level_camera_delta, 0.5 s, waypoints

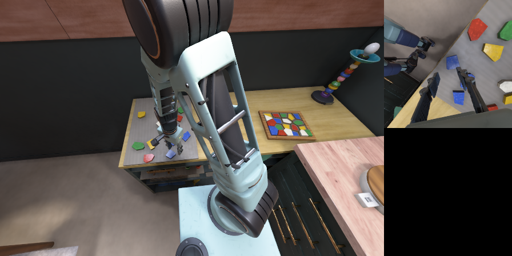R -91 642 327, 1 100 0, -86 1 50, 52. Base. Head -6 54. Camera 1541, 0 81 58, 100 0 0

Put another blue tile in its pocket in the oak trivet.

R477519497500500501500 B500500500 E500499
